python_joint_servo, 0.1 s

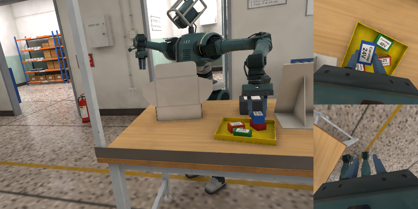R joints 114 57 -94 129 -74 93 -111, 345 -198 231, 8 1 -100, 5 -100 -1, 41. L joints 74 101 -87 73 -88 65 -162, 300 732 88, 17 18 -97, 71 -71 -1, 39. Torso joints 348. Base. Camera 1025 1264 414, -44 -85 -28, -87 49 -11
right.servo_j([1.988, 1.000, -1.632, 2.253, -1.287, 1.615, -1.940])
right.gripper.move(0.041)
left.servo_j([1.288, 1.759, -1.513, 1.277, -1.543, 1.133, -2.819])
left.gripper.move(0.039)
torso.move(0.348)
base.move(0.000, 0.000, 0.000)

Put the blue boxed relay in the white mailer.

right.servo_j([1.988, 1.001, -1.632, 2.253, -1.287, 1.615, -1.940])
left.servo_j([1.293, 1.869, -1.412, 1.514, -1.607, 1.242, -2.664])
left.gripper.move(0.029)
